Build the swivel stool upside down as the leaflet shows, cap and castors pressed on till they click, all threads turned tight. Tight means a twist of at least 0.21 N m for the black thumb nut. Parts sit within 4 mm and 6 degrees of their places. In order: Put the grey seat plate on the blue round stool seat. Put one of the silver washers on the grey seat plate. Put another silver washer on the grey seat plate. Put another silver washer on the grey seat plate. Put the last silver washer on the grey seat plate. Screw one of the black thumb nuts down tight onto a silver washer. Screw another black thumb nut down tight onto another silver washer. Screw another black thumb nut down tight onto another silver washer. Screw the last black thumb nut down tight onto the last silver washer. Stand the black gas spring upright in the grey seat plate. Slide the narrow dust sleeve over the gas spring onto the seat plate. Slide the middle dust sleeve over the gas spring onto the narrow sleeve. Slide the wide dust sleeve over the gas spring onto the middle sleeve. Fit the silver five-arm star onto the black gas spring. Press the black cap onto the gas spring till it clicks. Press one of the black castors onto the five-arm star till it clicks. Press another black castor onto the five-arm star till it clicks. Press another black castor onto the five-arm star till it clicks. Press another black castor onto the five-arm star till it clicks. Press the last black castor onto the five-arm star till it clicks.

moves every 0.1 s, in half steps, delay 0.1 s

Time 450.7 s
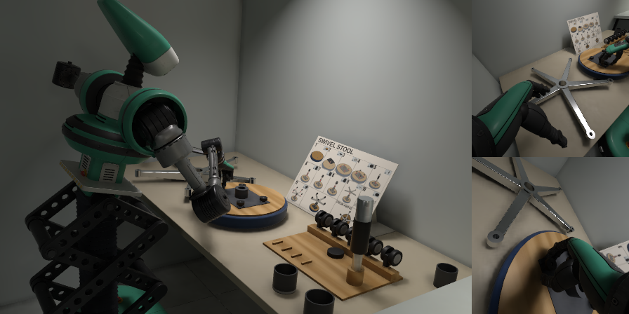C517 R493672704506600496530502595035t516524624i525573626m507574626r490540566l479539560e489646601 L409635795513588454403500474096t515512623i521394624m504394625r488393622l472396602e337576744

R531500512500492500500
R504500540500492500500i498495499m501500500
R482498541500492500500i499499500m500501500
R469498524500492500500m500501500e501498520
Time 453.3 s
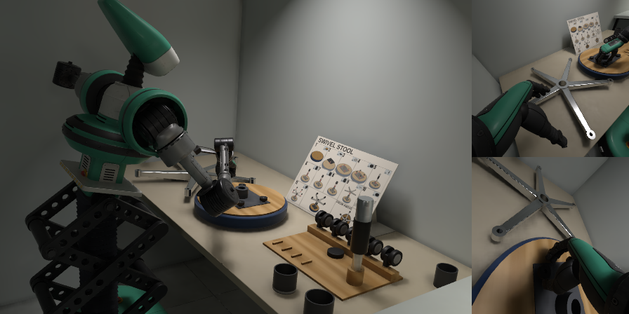C517 R493672709506600497502503600039t510517625i524571625m506571625r490540566l479539560e494642604 L410634794512588454403500474096t515512623i521394624m504394625r488393622l472396602e337576744

R473498477502490502500t507509499
R494500458502492502500t506509499
R520500465500492502500t501502500
R539500488500490502500t499499500
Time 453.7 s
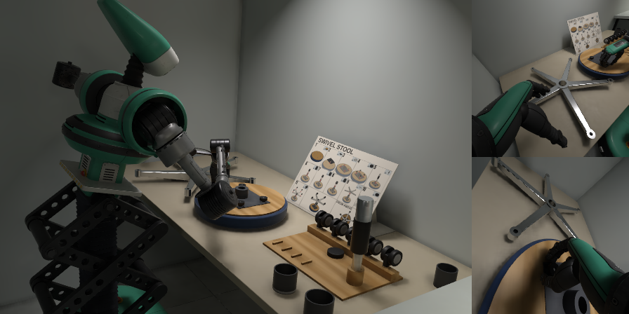C517 R489672704505600499495502600032t517525624i524571625m507573626r490540566l479539560e494642599 L409635795513588453403500474096t515512623i521394624m504394625r488393622l472396602e337576744

R554500499498492500500t498498500
R550500505500492500500m499494499
R523500523500492500500
R488502539500492500500i499494499m500499500
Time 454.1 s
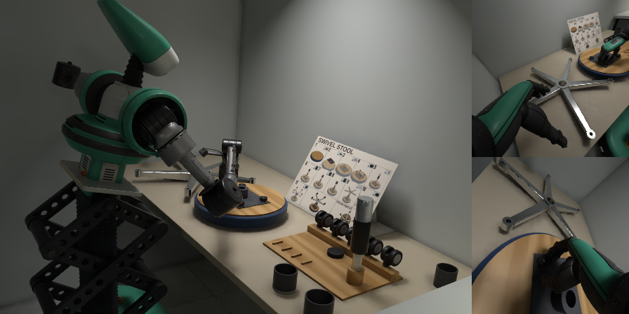C517 R498672705504600499488502599034t515523624i524573626m506571625r490540566l479539560e497640598 L409635795513588454403500474096t515512623i521394624m504394625r488393622l472396602e337576744

R468500532500492500500i500498500m500501500
R462500510500492500500m500501500
R460498496500490502500i500501500
R461500490500490502500t506505500
